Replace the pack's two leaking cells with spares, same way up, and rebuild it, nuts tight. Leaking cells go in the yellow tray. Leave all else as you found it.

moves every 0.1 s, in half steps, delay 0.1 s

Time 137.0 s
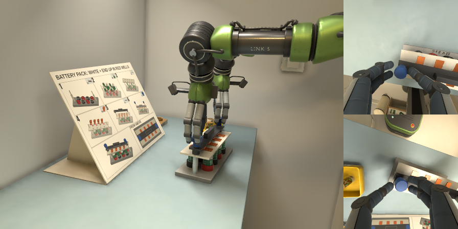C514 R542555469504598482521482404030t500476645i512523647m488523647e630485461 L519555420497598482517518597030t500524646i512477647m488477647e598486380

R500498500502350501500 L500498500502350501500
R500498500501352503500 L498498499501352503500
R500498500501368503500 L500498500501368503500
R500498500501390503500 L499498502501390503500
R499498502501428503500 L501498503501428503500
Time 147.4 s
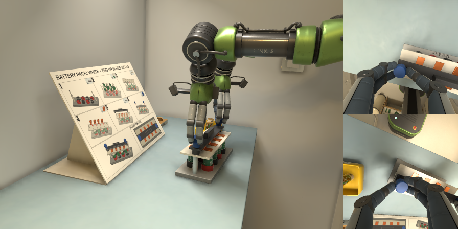C514 R543556469497598482486482403018t500481645i512515646m488517647e629483461 L520556420490598485550518585018t500518645i512484646m488483646e597484381

R507496497501662498500 L506498494499662497500
R507496497501662498500 L504498493499662497500
R505496496499662497500 L504498493499660497500
R505496496499660497500 L502496492498660499500
R502496497498662499500 L500496493498660499500
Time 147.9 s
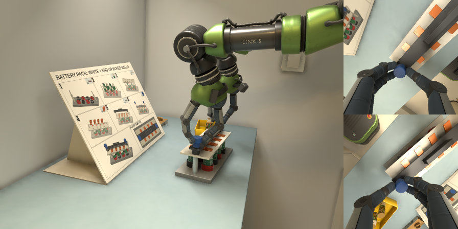C514 R544556468482598495406482470018t500481645i512515646m488517647e621475463 L521556420482598503598518493018t500518645i512484646m488483646e591477386

R502496497498662499500 L500498493497662501500
R502496497497662501500 L499498495496662500500
R502496497496662500500 L499498495496662502500
R499498497496662500500 L496496495496662502500
R499498497496662500500 L495498497496662502500
